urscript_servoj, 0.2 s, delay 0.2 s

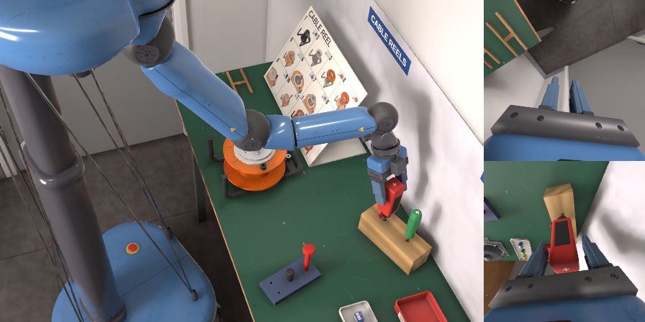R joints 29 29 67 -19 -86 60, 538 -556 190, 0 -36 -93, 100 0 0, 66. L joints 33 -5 118 0 -104 -1, 371 402 207, 13 8 -99, -53 85 0, 24. Torso joints 837. Base. Camera -368 -1112 1496, 39 51 -77, 80 -61 0
servoj([0.5146, 0.5035, 1.1764, -0.3243, -1.4957, 1.0451]) # right
rq_move(77) # right
servoj([0.5689, -0.0885, 2.0658, 0.0003, -1.8230, -0.0093]) # left
rq_move(190) # left
set_torso([0.837])
set_base([0.000, 0.000, 0.0000])

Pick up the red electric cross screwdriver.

servoj([0.5308, 0.5225, 1.0654, -0.3246, -1.4010, 1.0586]) # right
set_base([0.000, 0.000, -0.0002])
